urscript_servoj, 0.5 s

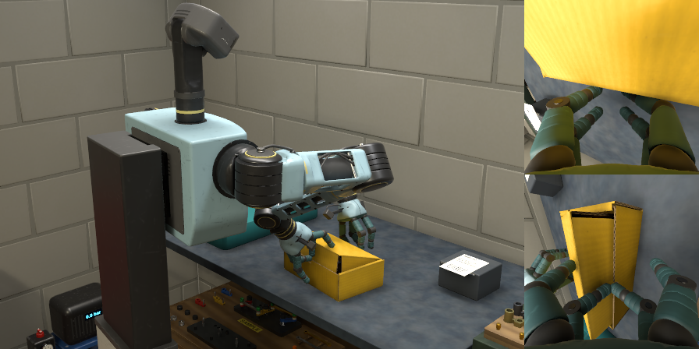R joints 88 6 -124 116 34 -83 -53, 405 8 941, 66 1 -75, -75 -1 -66, 97, tips 18 -54 128, 19 59 132, -19 5 127, -19 -7 126. L joints 50 1 -30 47 46 -82 -72, 594 38 917, 2 -42 -91, 2 91 -42, 24, tips 18 20 131, 19 -20 131, -19 -20 131, -19 20 131. Torso joints 800. Base. Camera -580 -1222 1669, 53 79 -30, 83 -56 -1
servoj([1.5341, 0.1032, -2.1598, 2.0268, 0.5943, -1.4539, -0.9237]) # right
rq_move(34) # right
set_thumb([0.018, -0.054, 0.128]) # right
set_index([0.019, 0.059, 0.132]) # right
set_middle([-0.019, 0.005, 0.127]) # right
set_ring([-0.019, -0.007, 0.126]) # right
servoj([0.8780, 0.0195, -0.5255, 0.8147, 0.8084, -1.4367, -1.2504]) # left
rq_move(201) # left
set_thumb([0.018, 0.020, 0.131]) # left
set_index([0.019, -0.020, 0.131]) # left
set_middle([-0.019, -0.020, 0.131]) # left
set_ring([-0.019, 0.020, 0.131]) # left
set_torso([0.800])
set_base([0.000, 0.000, 0.0000])

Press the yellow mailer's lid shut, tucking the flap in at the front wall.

servoj([1.5201, 0.1864, -2.0675, 1.9680, 0.8798, -1.2731, -1.1401]) # right
rq_move(41) # right
set_thumb([0.018, -0.051, 0.129]) # right
set_middle([-0.019, -0.004, 0.122]) # right
set_ring([-0.019, -0.003, 0.124]) # right
servoj([0.8764, 0.0205, -0.5260, 0.8190, 0.8073, -1.4377, -1.2475]) # left
rq_move(199) # left
set_thumb([0.019, 0.020, 0.131]) # left
set_ring([-0.019, 0.020, 0.132]) # left
set_base([0.000, 0.000, 0.0001])
